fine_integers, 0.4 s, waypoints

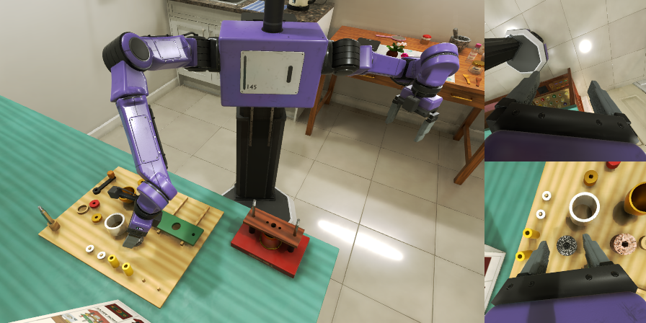R 551 -398 860, 1 -50 -86, -100 -2 0, 66. L 290 409 1051, 0 0 -100, 87 50 0, 94. Base. Camera 978 -98 1553, -72 1 -69, 0 100 2
55088,-39828,85951,19471,-19076,5250,6570,29031,40931,105090,15690,27186,-19,9400,0,0,0

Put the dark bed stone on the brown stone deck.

55037,-39814,83584,19480,-19082,5256,6570,29043,40952,105076,15689,27189,-21,9400,25,2,1
